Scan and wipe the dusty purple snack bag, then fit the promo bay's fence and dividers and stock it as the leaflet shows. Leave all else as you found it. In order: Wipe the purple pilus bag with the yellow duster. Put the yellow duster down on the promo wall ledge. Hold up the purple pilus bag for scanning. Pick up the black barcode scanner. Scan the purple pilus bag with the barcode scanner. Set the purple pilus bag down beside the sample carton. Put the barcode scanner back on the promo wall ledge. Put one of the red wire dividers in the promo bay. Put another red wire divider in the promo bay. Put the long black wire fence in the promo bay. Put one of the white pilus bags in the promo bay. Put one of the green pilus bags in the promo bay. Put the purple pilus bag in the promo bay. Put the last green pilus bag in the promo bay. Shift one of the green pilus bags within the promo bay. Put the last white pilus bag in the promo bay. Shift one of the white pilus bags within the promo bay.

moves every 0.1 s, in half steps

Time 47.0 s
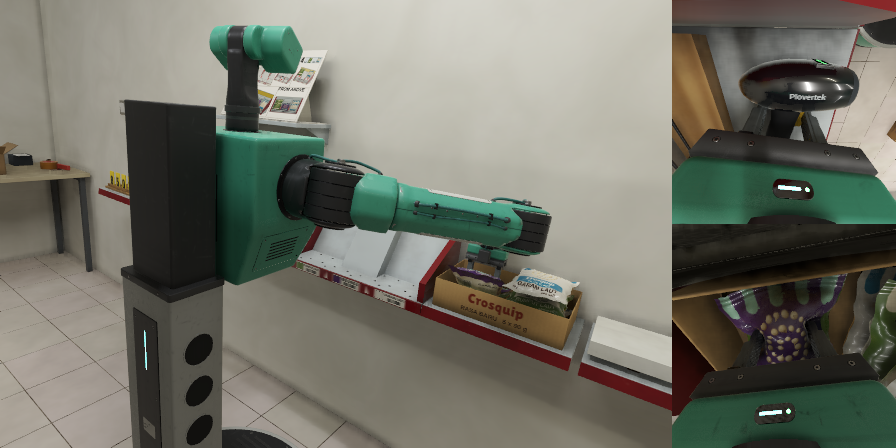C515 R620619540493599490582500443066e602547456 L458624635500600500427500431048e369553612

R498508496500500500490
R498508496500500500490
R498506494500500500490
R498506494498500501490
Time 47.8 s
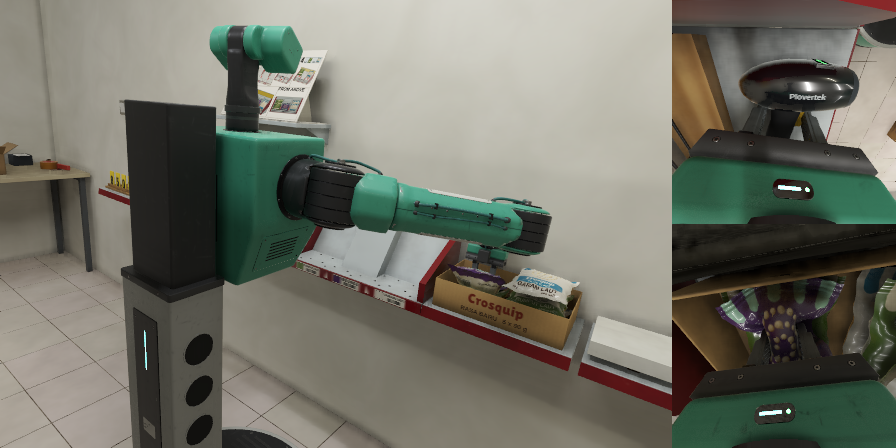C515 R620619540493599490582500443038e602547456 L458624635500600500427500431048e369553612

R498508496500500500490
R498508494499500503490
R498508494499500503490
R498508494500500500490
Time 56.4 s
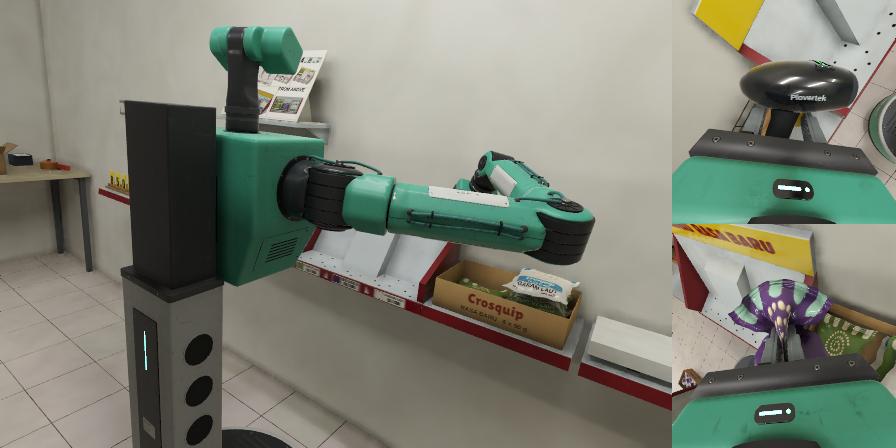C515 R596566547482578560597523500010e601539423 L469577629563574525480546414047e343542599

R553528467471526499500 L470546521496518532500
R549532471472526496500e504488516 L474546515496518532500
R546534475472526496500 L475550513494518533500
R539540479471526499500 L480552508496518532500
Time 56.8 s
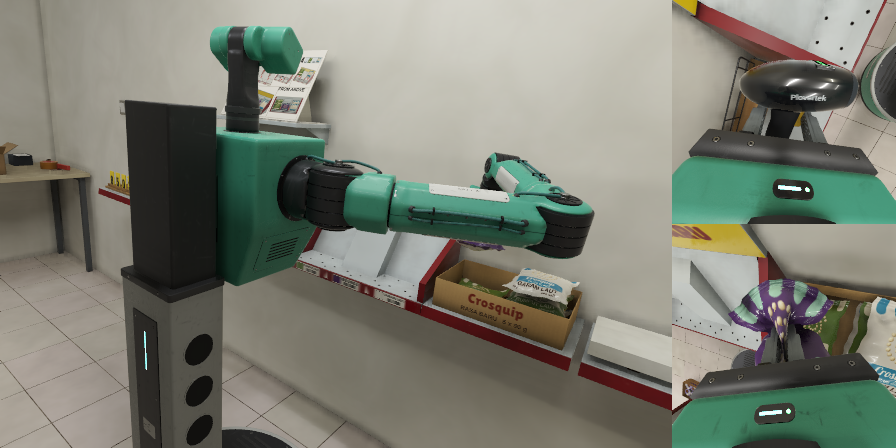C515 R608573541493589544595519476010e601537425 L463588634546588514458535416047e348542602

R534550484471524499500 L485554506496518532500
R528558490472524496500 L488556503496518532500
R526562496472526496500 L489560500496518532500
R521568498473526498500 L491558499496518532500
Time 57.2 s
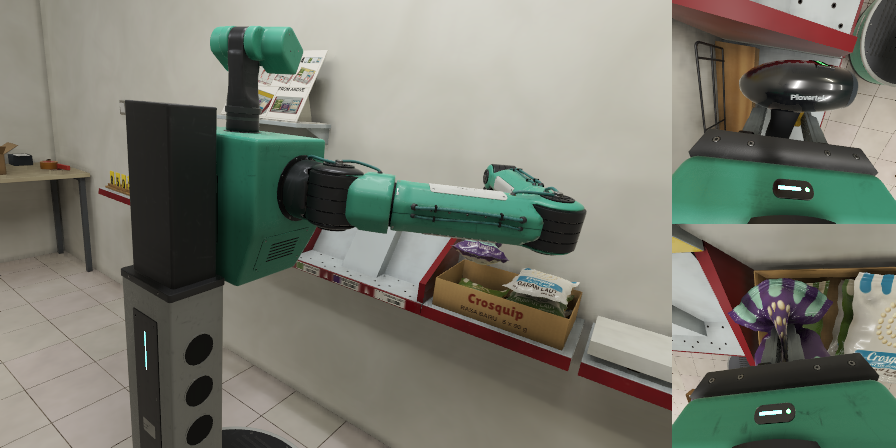C515 R615584538501597525589510456010e603538433 L460600635525597505440520422047e357545607

R519572499473524498500 L493558499496516532500
R513570499480518500500 L495554498496514528500
R508562499488510498500e500512526 L495550498498512520500
R502558495 L497544497498508512500
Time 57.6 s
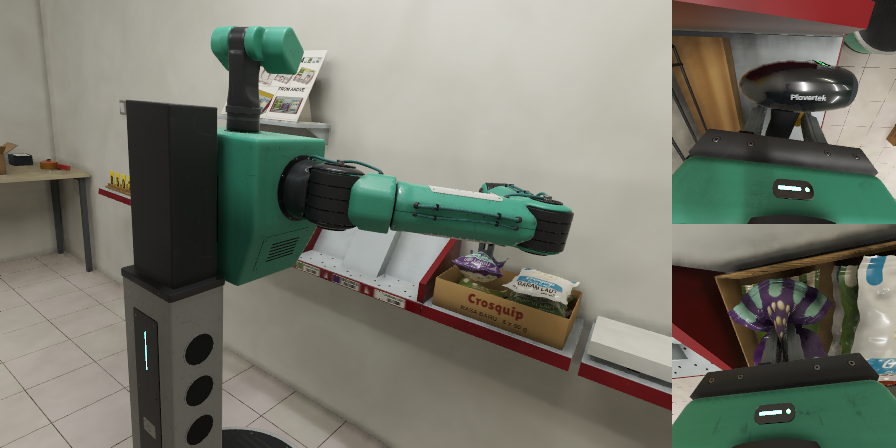C515 R619602538505600507581500441010e603541442 L458615636503600500428502431047e367548612

R499556498499502498500 L497542497500502506500
R497552499 L499536498501500502500
R497544499 L500532500
R499526498 L497520499
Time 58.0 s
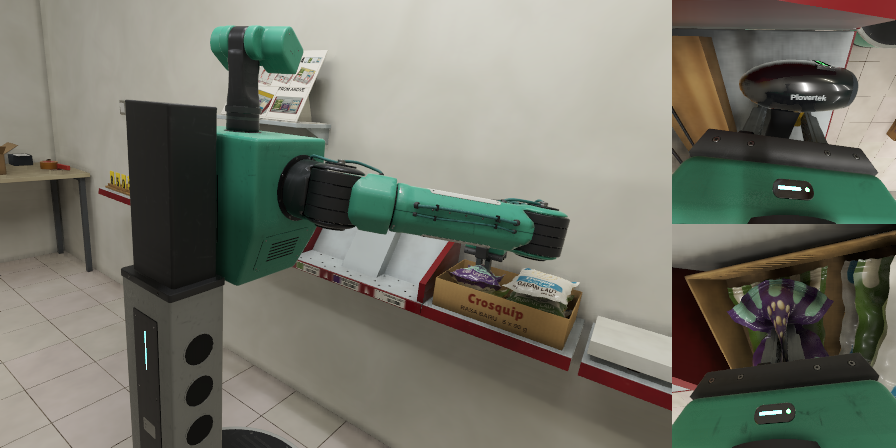C515 R619613538505600506580500440011e603545443 L458623635500600500427500431047e369552612

R499508498500500500540 L499506498500500500532
R499500498500500500540
R499500498500500500540 L499498498
R499500498502500499540
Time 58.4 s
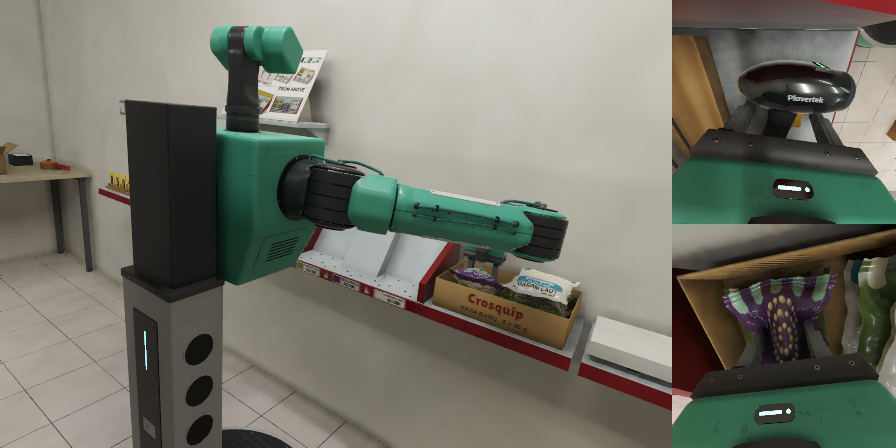C515 R619614538505600506580500440062e603546443 L458624635499600500427500431079e370552612

R497498497502500499540
R498498496500500500522
hold
hold
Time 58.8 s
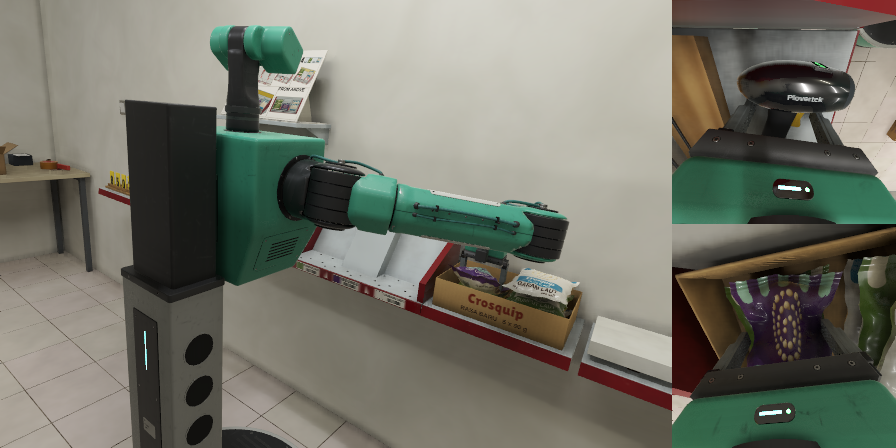C515 R619614538505600507580500440105e603546443 L458624635499600500427500431079e369552612

hold
hold
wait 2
R498496501 L497498499
hold
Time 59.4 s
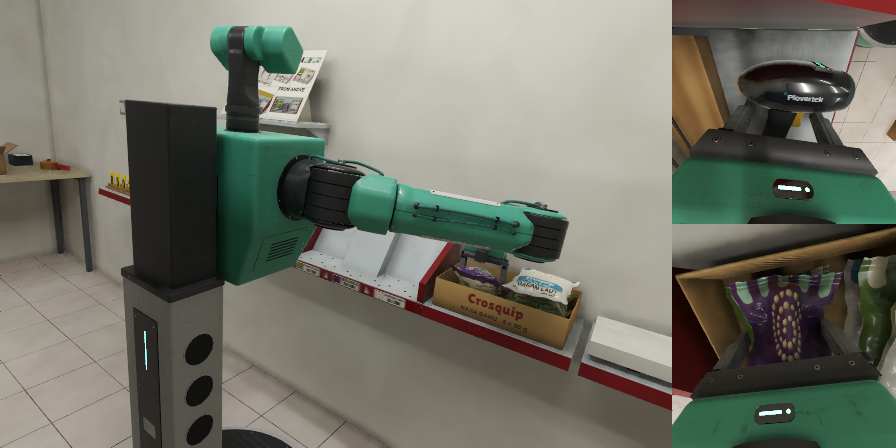C515 R619614538505600507580500440105e603546443 L458624635499600500427500431079e369552612

hold
hold
hold
R497478499 L499474498
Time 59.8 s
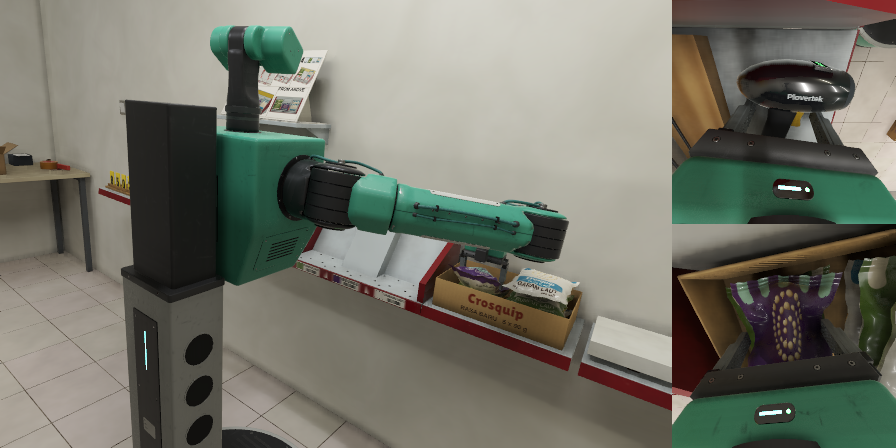C515 R619614538505600507580500440105e603546443 L458624635500600500427500431079e369552612

R497456499 L497446499e497474503
R498434496 L495416504
R500422494500500500505e502470499 L491398510500498500500
R499416483e502464488 L485396526500494500500
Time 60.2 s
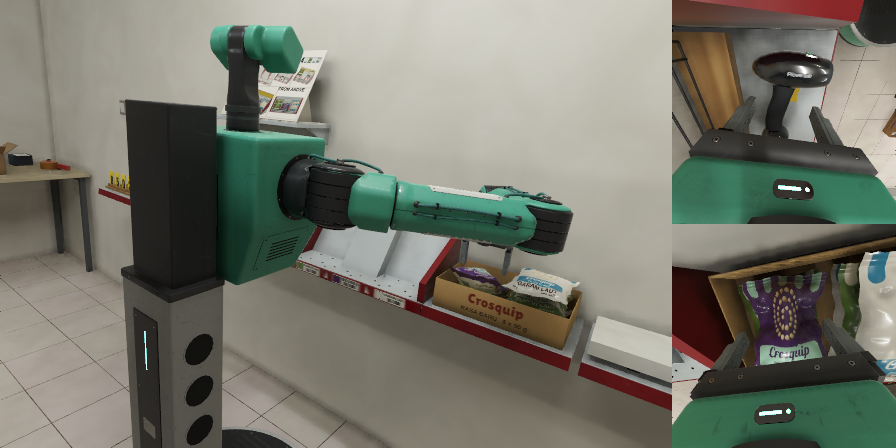C515 R619602538505600507580500440110e603542442 L457608637500600500428500431079e367545612

R498416470 L478408546500492500460
R499416457 L469432571500490500460
R500418452 L465456593500490500460
R499438457 L462478600500490500500
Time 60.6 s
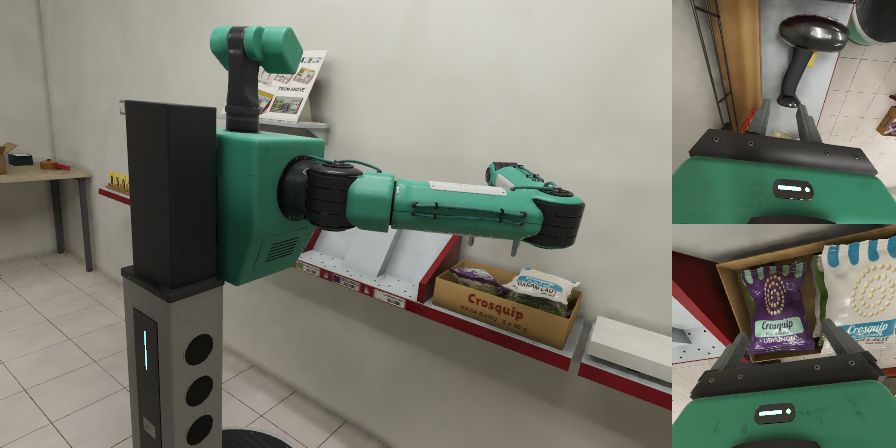C515 R619583529505600507580500440110e603536434 L450593654500600500433500426038e366541612

R498456470 L460488603500490500500
R500478485 L461492605500490500500
R500490494 L462492602502492499500e533490512
L470494584503494501500
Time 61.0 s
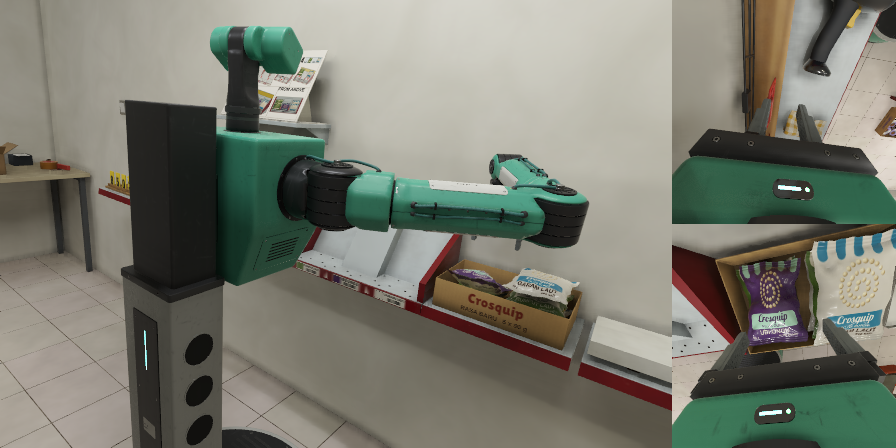C515 R619579526505600507580500440110e602534431 L443591673500600499438499422038e371540614

L476496562503494501500
L486506534
L493510514
L498508501
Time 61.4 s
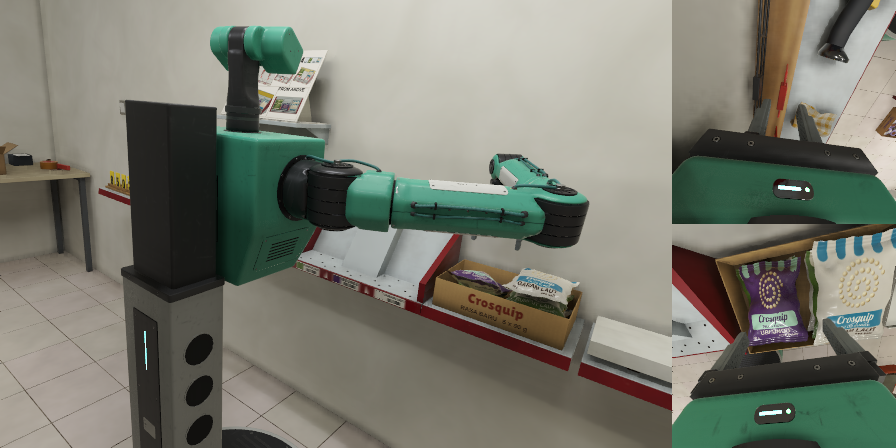C515 R619578526505600506580500440110e602534431 L440592682500600500440500420038e375540615

hold
hold
hold
L500520500
L501540502
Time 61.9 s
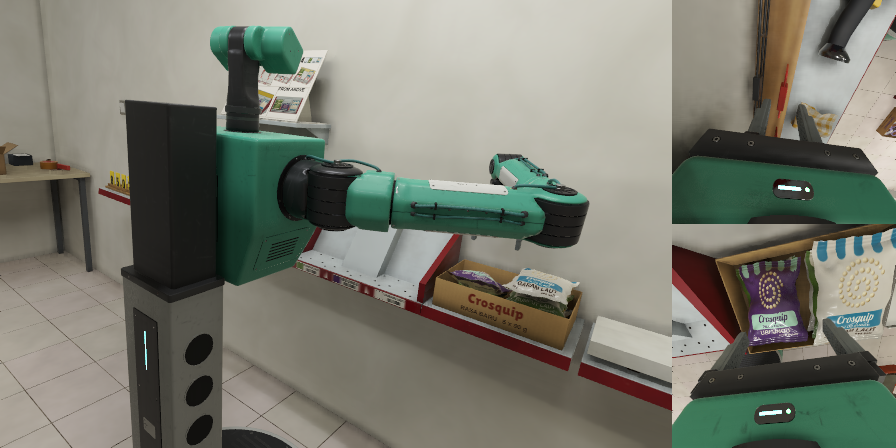C515 R619578526505600506580500440110e602534431 L440594682500600500440500420038e375540615

L499550503
L498546501
L497540499
L499530498502498499500
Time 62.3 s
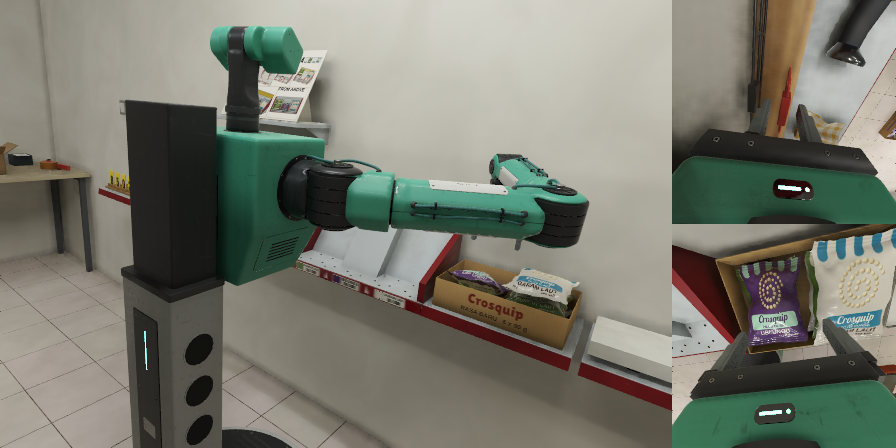C515 R619579526505600506580500440110e602534431 L440603683500600500440500420038e376545615

L499518498
hold
hold
L499498498499500498462
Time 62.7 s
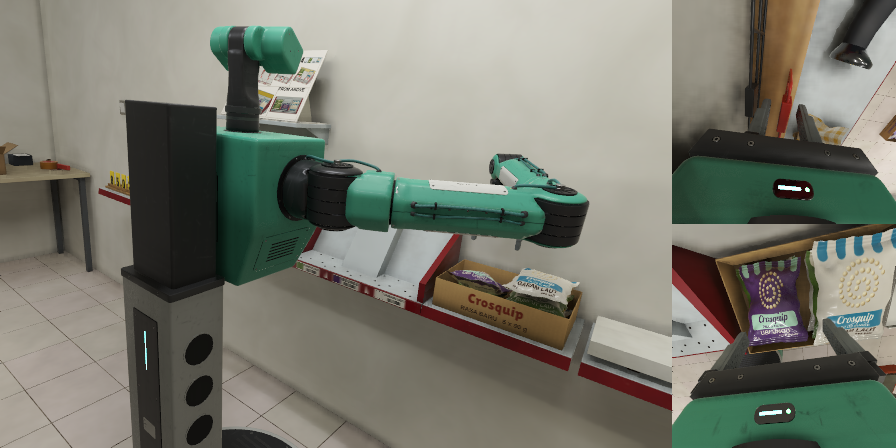C515 R619578526505600506580500440110e602534431 L440607683500600501441500420038e375546615

hold
L499498498500500500500
hold
hold
